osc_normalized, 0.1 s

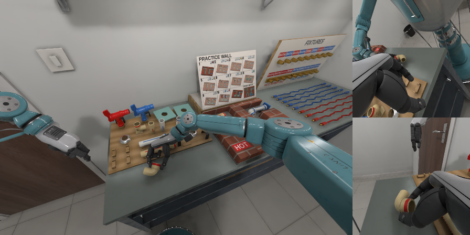R 367 80 51, -65 18 -74, 20 98 6, 17, tips 15 24 124, 15 68 125, 7 44 65. L 363 341 123, 0 1 -100, 20 98 1, 29, tips 15 -17 124, 15 -77 125, 6 -44 74. Base. Head 0 43. Camera 154 0 510, 73 0 -68, 0 -100 0

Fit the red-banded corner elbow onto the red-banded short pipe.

[0.025, -0.068, 0.069, -0.021, -0.094, -0.008, 0.96, 0.000, 0.000, 0.000, 0.000, 0.000, 0.000, 0.000, 0.000, 0.000, 0.000, 0.000, 0.000, 0.000, 0.000, 0.000, 0.41, 0.000, 0.000, 0.000, 0.000, 0.000, 0.000, 0.000, 0.000, 0.000, 0.000, 0.000, 0.000, 0.000, 0.000]
